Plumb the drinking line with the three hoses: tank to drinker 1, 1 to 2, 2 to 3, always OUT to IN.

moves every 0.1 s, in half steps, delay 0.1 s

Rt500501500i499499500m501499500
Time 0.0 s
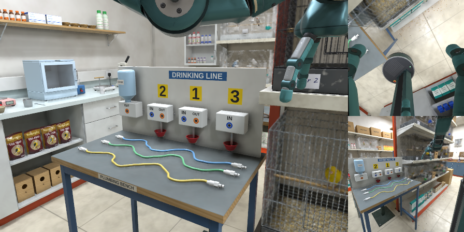C514 R566519361503600502489503401148t500416653i573542653m427542653e500485347

Rt500508501i491495501m509495501
Rt500527506i474485506m526485506
Rt500544506i470483505m530483505
Rt500545502i470483502m530483502
Rt500548492i474485498m526485498
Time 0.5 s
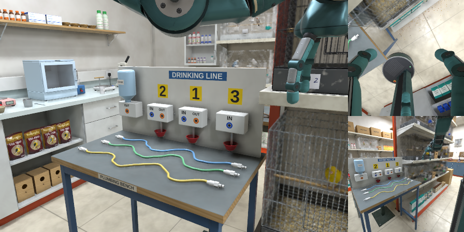C514 R566520361503600502489503401102t500442658i552530657m448530657e500485347

Rt500548480i480489496m520489496
Rt500544471i487492495m513492495
Rt500536463
Rt500526469
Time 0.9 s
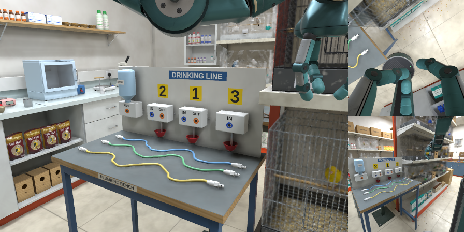C514 R566520361503600502489503401024t500504640i525514654m475514654e500485347

hold
Rt500505489
hold
hold
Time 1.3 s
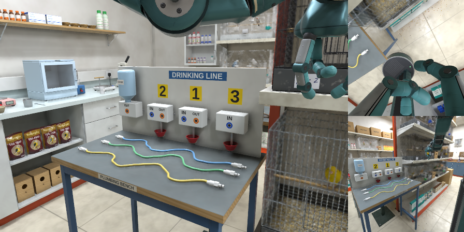C514 R566519361503600502489503401037t500530609i522513652m478513652e500485347

R487506509499496498500t500500497
R468518525497488495500t500500498
R450538538496480493500t500500499
R437558545497472490500
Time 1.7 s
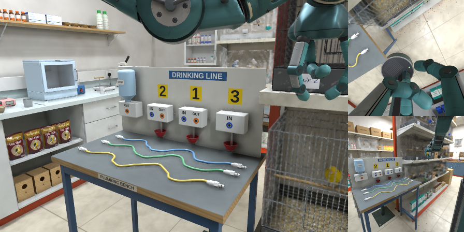C514 R563521364505600502493502400037t500530605i522513652m478513652e497489348

R436574546496468488500t500500501
R442584540496466488500
R447588533496466491500t500500502
R451590531496464491500
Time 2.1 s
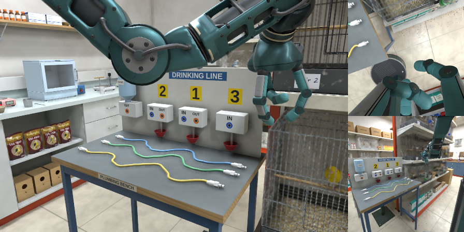C514 R550536373513599501516499401037t500530605i522513652m478513652e484505353

R455586531496464491500
R456580533494464492500
R455570536494464492500
R454558538492464493500
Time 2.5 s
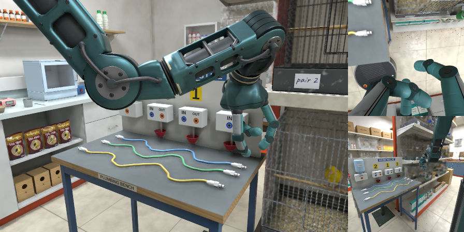C514 R540555380520598501542493410037t500530607i522513652m478513652e472514357

R456548542490466494500
R456542542490466494500
R456536542489464492500
R457528544489466492500
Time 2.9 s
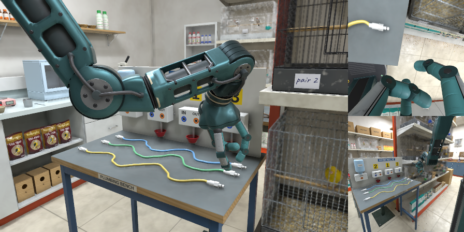C514 R530567389525597501564484425037t500530607i522513652m478513652e464519361

R457522544491466491500
R456518542490466489500
R457516539490466489500
R459514538491466491500
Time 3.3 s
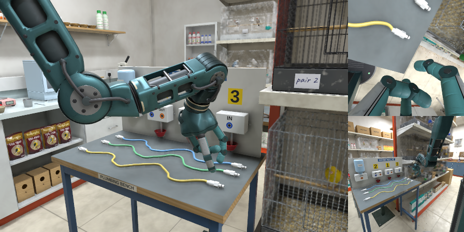C514 R521572398532595500579473445037t500530607i522513652m478513652e456522364

R458512537491464491500
R459510534492464488500
R460510531492466488500
R462506530495466489500
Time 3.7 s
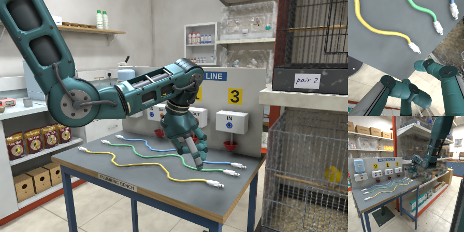C514 R512575406539592503588464470037t500530607i522513652m478513652e449524366

R461506529495464489500
R461506524495464489500
R462504523497464490500
R462502523497464490500
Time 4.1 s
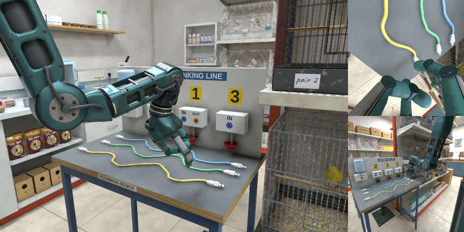C514 R503576413545589511589455496037t500530607i522513652m478513652e442526365

R464500522497466490500
R463500521498464492500
R464498522498464492500
R462498521500464491500
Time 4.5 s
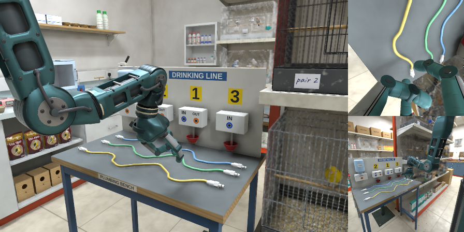C514 R495576418547586522583449521037t500530607i522513652m478513652e437527363

R464496522500464491500
R464494522501464493500
R464490522501464493500
R462490523502462495500
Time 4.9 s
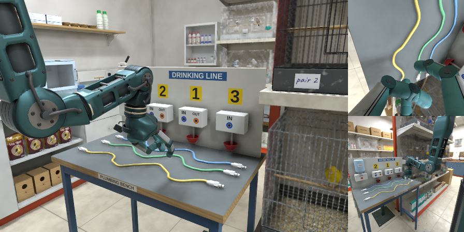C514 R487575423545583534571444543037t500530607i522513652m478513652e433528361

R462490526502462495500
R462488528502464495500
R461490529502464495500
R460492531504462496500
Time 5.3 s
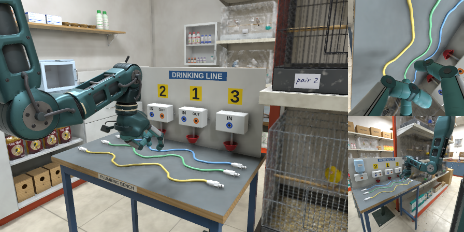C514 R479572429537580547554440560037t500530607i522513652m478513652e430528359

R457494535504462496500
R453498537504464496500
R451504540506464495500
R448512544507464496500
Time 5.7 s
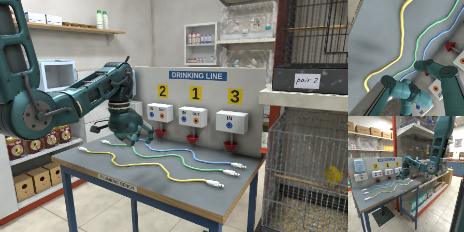C514 R469571437525577558533437570037t500530607i522513652m478513652e429528359

R451514540507470496500
R462514532507478496500
R479510520504486500500
R490504507503494501500
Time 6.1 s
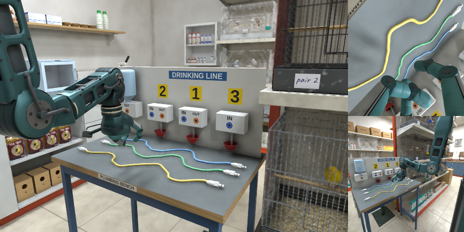C514 R458574446514574566514432572037t500530607i522513652m478513652e428528360

hold
hold
hold
B504500501
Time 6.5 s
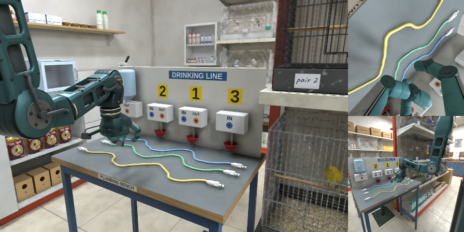C514 R457574447512573567513432572037t500530607i522513652m478513652e428528360

B515500505
B530500510
B543501515
B553501518
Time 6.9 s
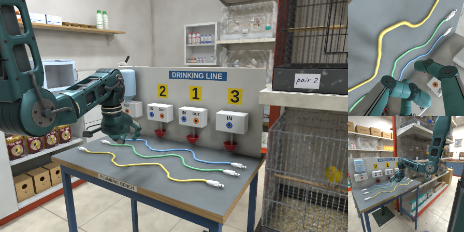C514 R457573452511572568512431571037t500530607i522513652m478513652e430528366

B558501519
B558501518
B555501518
B547501515
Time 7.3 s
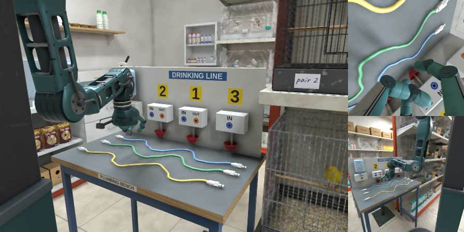C514 R458575479507573568508432573037t500530607i522513652m478513652e435528390

B535501512
B521500507
hold
R499496492
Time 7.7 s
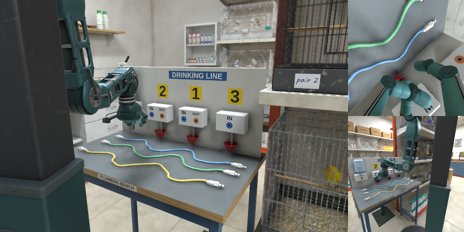C514 R457575496504573568505432573037t500530607i522513652m478513652e438528406

hold
hold
hold
hold
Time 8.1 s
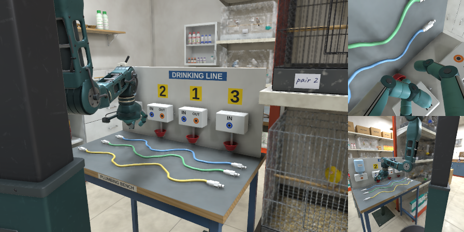C514 R457574494504573568505431573037t500530607i522513652m478513652e438528406

hold
hold
hold
R489502506500490500500
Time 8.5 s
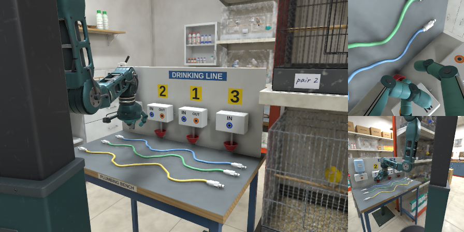C514 R457575496504573568505432573037t500530607i522513652m478513652e438528406

R479510518500480500500
R472514523500470500500
R468514523500464500500
R467512521500462500500
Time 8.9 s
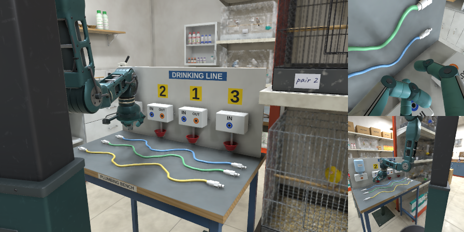C514 R453576498495573568495432573037t500530607i522513652m478513652e438528408

R469512520500462500500
R472512521500462500500
R472514523500462500500
R474514527500462500500
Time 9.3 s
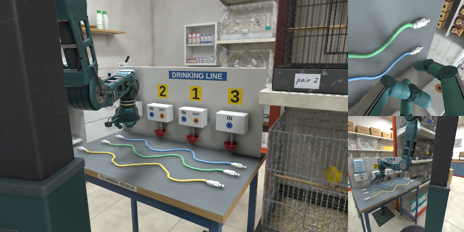C514 R446579503476573564474432568037t500530607i522513652m478513652e440527414

R474512529500464500500
R476512528500464500500
R479512529500462500500
R481514530500462500500
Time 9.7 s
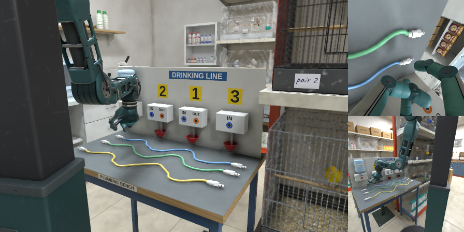C514 R440582509459573555456431558037t500530607i522513652m478513652e441524423

R484514532500464500500
R493516528500470500500
R501516519500478500500
R503510509
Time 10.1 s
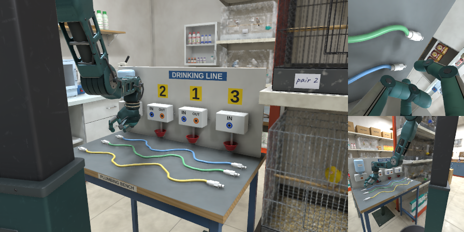C514 R436585515446573542443431545037t500530607i522513652m478513652e444519435

hold
hold
R499500498499500498500
hold
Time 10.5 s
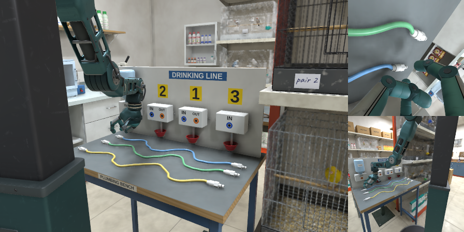C514 R436586516444573539441431542037t500530607i522513652m478513652e444518438

R500500500500500500500
R501502504
R508518521
R513532536
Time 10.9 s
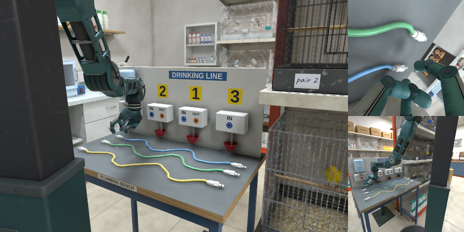C514 R436587516444573539440432542037t500530607i522513652m478513652e444518438

R510540526
R503540509
R500524500
R499506498
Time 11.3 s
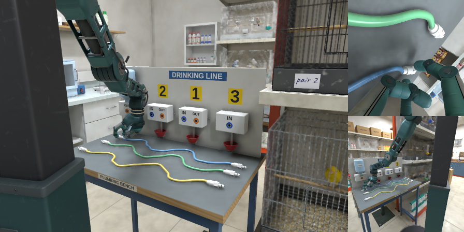C514 R438595521444573539441431542037t500530607i522513652m478513652e447511448

hold
hold
Ri491495500m509495500
Ri480488493m520488493
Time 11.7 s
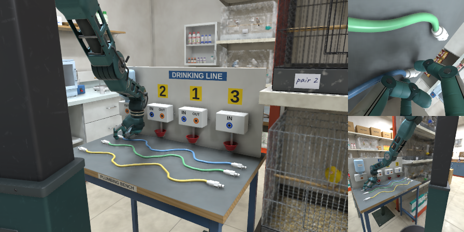C514 R438596521444573539440432542037t500530607i522513652m478513652e447510449

Ri480488492m520488492
Ri478488488m522488488
Ri477487485m523487485
Ri477487484m523487484
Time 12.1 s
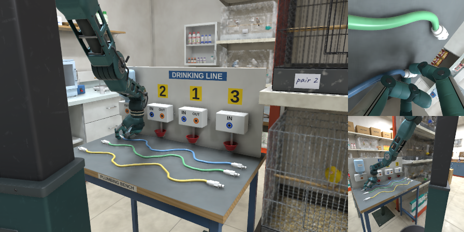C514 R438595521444573539440431542023t500530607i513507651m487508651e447510449

hold
hold
hold
R493486488500506500500
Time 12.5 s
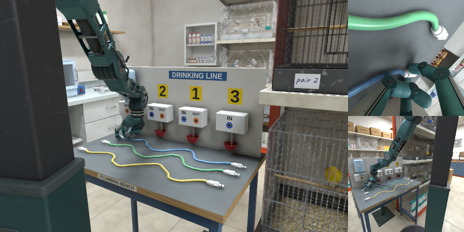C514 R438595521444573539440431542023t500530607i512507651m487507651e447510449

R485470476500514500500
R474458465500524500500
R470456458500532500500
R469464456500536500500
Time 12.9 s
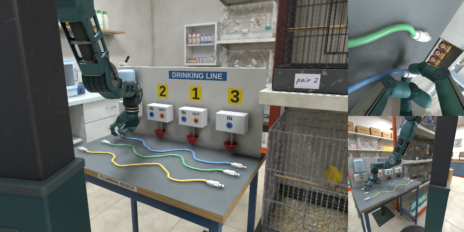C514 R434589516450573546446432550023t500530607i512507651m487507651e443518437

R471472462501538502500
R474480471501538502500
R479484478501536502500
R483484483500536500500
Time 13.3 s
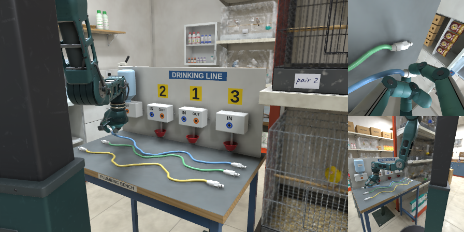C514 R429583508465573559463432563023t500530607i512507651m487507651e438525421

R485484488500536500500
R487484494501538502500
R491486499501538502500
R494486500500536500500
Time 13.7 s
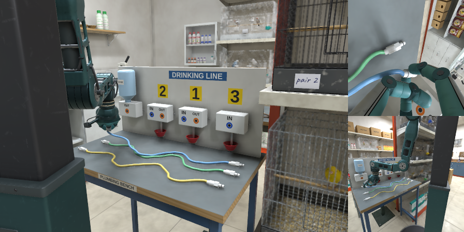C514 R426580506483573566482431570023t500530607i512507651m487507651e435527415

R494486502500536500500
R495486504500536500500
R496484508500538500500
R499484515500538500500
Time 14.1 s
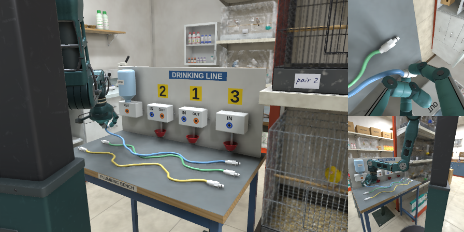C514 R426577507502573569501431573023t500530607i512507651m487507651e434527415

R501482521500536500500
R508484527500536500500
R512484534500538500500
R517484541500538500500
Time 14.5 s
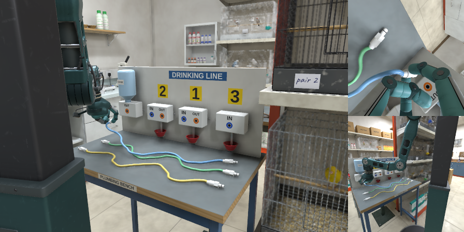C514 R427573512521573566521431569023t500530607i512507651m487508651e431525420

R519486546500536500500
R520490542500530500500
R516494532501520502500
R511498517501510502500
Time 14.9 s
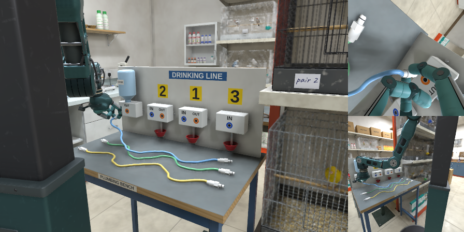C514 R432570521536572559537431562023t500530607i512507651m487508651e429521432

R504500505500504500500
R500500500
hold
R500498500
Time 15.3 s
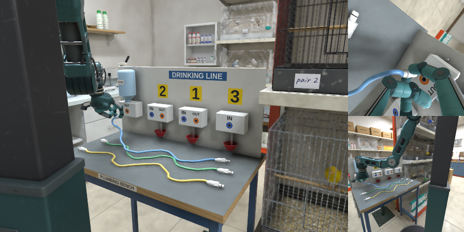C514 R433570522538573558540431561023t500530607i512507651m487508651e429520435

R504494499
R509488497498500501500
R511484496
R512482498499500503500
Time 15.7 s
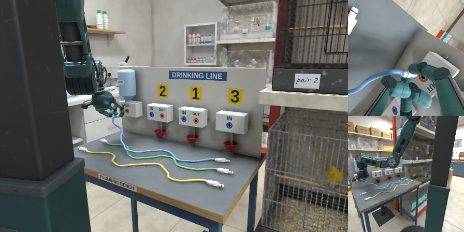C514 R434569522537573557540432561023t500530607i512507651m487508651e430520435

R511488500
R512494508498502501500
R508498510
R505498509
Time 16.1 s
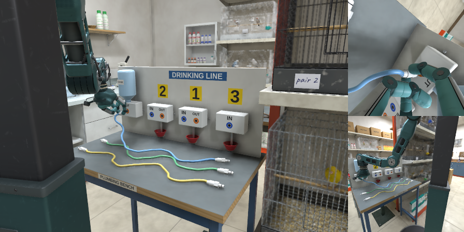C514 R437566523537574556541433562023t500530607i512507651m487508651e431519435

R505500507
R505500509
R504498511
R506496515
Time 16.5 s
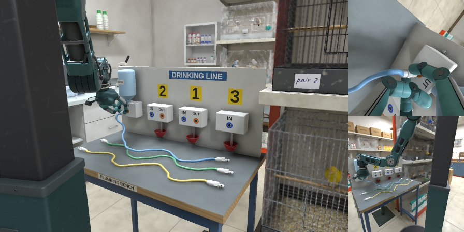C514 R438566524537574556540433562023t500530607i512507651m487508651e431518437

R506496515
hold
hold
hold
